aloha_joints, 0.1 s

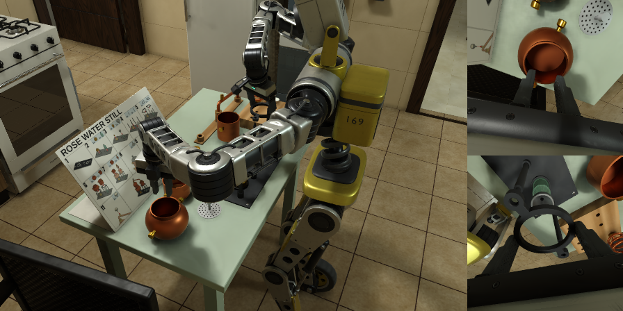R joints 99 27 -98 131 -77 94 36, 254 -108 213, -10 -24 -97, 92 -39 1, 86. L joints 98 72 -108 110 -91 80 -46, 395 344 161, 0 0 -100, -99 -12 0, 30. Torso joints 458. Base. Camera -114 1033 945, 30 -72 -62, -92 -39 0
[1.719, 1.264, -1.889, 1.921, -1.585, 1.388, -0.795, 0.28, 1.733, 0.474, -1.705, 2.292, -1.349, 1.647, 0.634, 0.78, 0.458, 0.000, 0.000, 0.000]

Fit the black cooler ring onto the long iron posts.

[1.718, 1.264, -1.889, 1.921, -1.585, 1.388, -0.795, 0.27, 1.726, 0.472, -1.712, 2.287, -1.359, 1.644, 0.631, 0.69, 0.458, 0.000, 0.000, 0.000]
